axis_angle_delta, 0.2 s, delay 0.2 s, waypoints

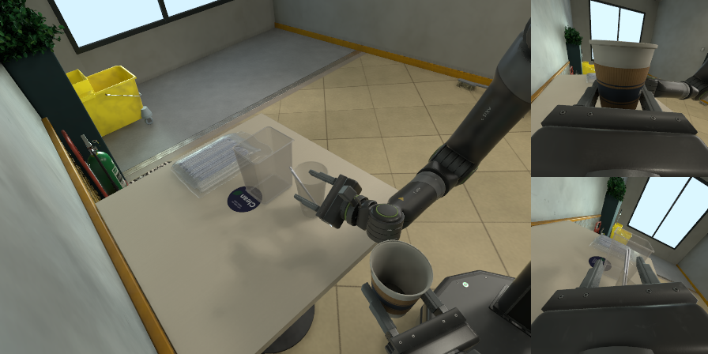R 415 -522 184, 10 -99 -9, -87 -13 48, 61. L 522 -223 249, -32 -94 8, -95 32 0, 66. Camera 789 -114 743, -39 -62 -68, -77 63 -13

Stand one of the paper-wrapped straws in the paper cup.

right position: -0.6 -1.1 -0.5; rotation: -0.49 -0.34 -0.80 15.6
left position: 0.0 -0.1 0.0; rotation: 0.56 -0.82 -0.13 0.3; gripper: 6.5
